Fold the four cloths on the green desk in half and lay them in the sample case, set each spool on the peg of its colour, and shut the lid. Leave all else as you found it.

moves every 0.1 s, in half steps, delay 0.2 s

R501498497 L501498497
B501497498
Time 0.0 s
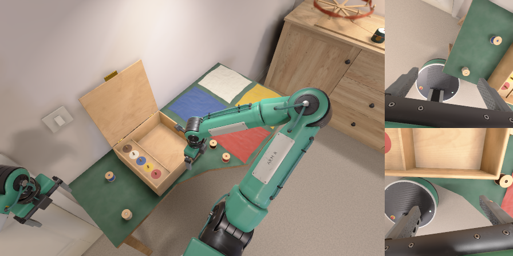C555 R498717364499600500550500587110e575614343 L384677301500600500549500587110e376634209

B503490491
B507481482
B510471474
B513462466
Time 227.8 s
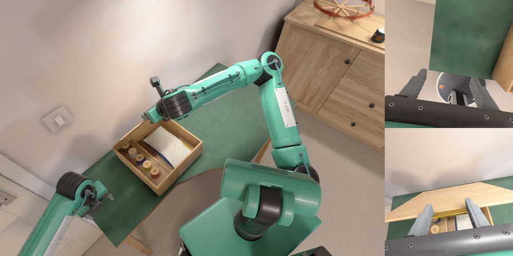C555 R455660384447570548567500574060e563632407 L410706307500600500567500574080e382670221

R507496496
R510498493500500500500
R514502488
R517504486500500500500e506496498
R522510483501500502500
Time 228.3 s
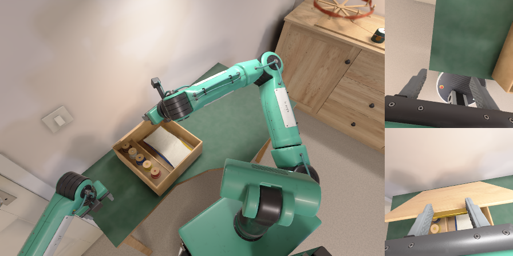C555 R456661384446569548567500574060e564633407 L410706307500600500567500574080e382670221

R525514479
R528518477500500500500
R531520475503500501500
R532524472
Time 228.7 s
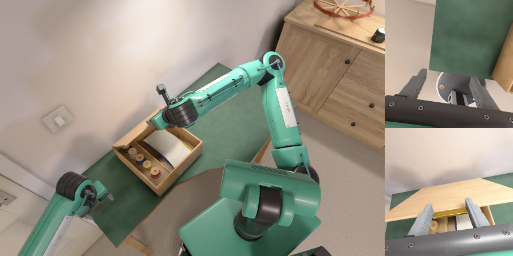C555 R460666380445568549567500574060e566633408 L410706307500600500567500574080e382670222

R532526472503500501500
R530528473
R530530473503500501500
R530532473e499504503
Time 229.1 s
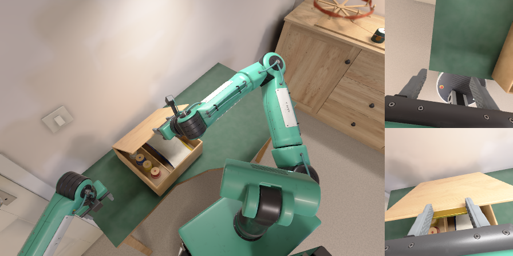C555 R466674374444565551567501574060e566635409 L410706307500600500567500574080e382670222

R529534474503500501500e495506503
R527536475e491510504
R527538475e488512503
R526538478e491514504
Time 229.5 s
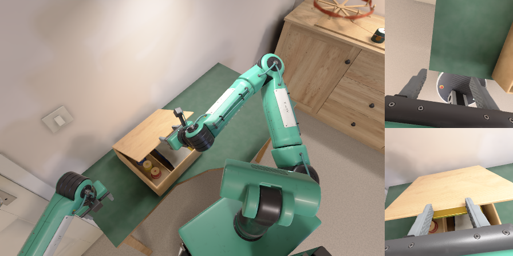C555 R472682370443564552567501574060e566637410 L410706307500600500567500574080e382670221

R525540479e489516505
R525540479e483518504
R523542480e481518503
R521542481e481520503
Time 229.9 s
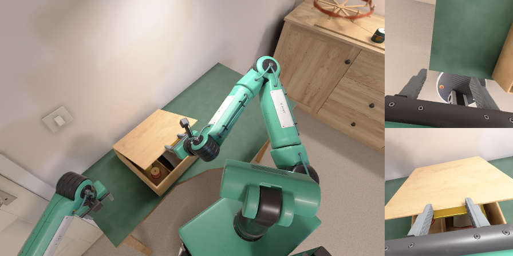C555 R475691367443564552567501574060e563641411 L410706307500600500567500574080e382670221

R520544482e482522505
R518544484e483522507
R518544484
R516544485
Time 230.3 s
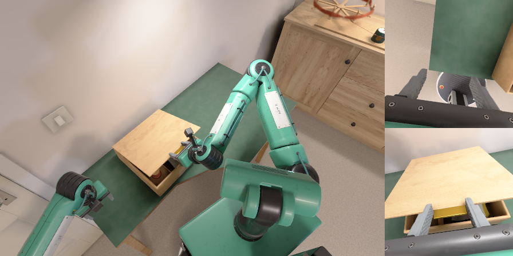C555 R478701364443564552567500574060e559645411 L410706307500600500567500574080e382670222

R516546487
R514544488
R514542488499500498500e486524504
R512538490
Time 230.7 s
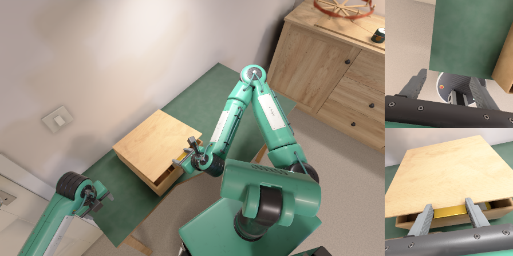C555 R480711362443563552567500574060e555652412 L410706307500600500567500574080e382670221

R511534491
R509528492
R509522492
R507516493
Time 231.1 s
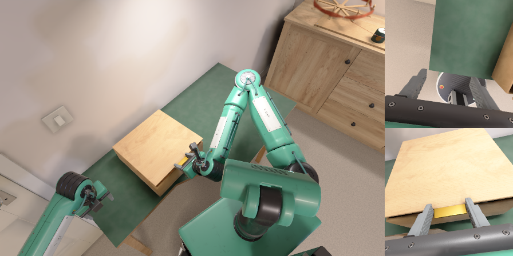C555 R481719361443563552567500574060e552658413 L410706307500600500567500574080e382670222

R507510493
hold
hold
hold
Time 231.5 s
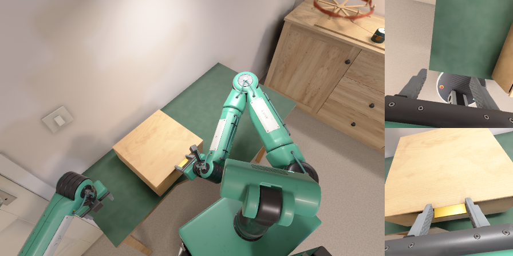C555 R481721361443564552567500574060e551660413 L410706307500600500567500574080e382670222

R506502494
R506504494
R507506496
R507506496
R507506496
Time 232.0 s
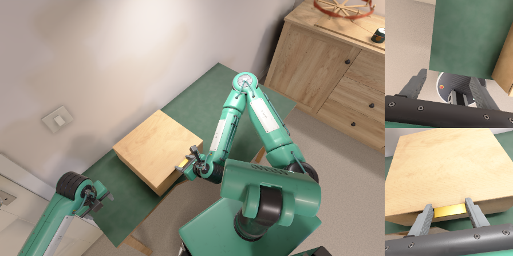C555 R481722361443563552567500574060e551660413 L410706307500600500567500574080e382670222

R507506496
R507506496
R507506496
hold
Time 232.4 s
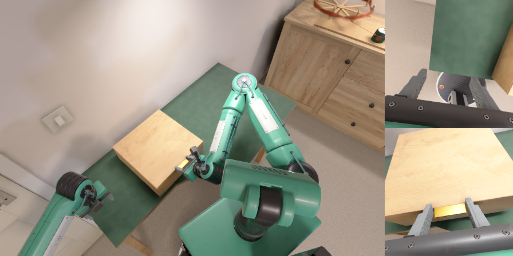C555 R481723361442563552567500574060e550661413 L410706307500600500567500574080e382670222

hold
R507504496498500497520
R508502497
hold
